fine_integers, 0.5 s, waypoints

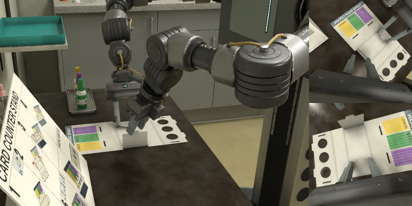R 509 -68 772, 7 47 -88, 99 -14 0, 42. L 533 78 826, 18 -40 -90, -89 -46 2, 32. Camera 860 949 1315, -37 -84 -41, -92 39 2
50850,-6772,77153,-20960,-18154,-5298,4238,53261,7768,82552,24273,-14654,5443,3165

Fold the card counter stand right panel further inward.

50660,-7942,78141,-20987,-18166,-5270,4232,53047,6894,83402,27376,-10183,5729,3165
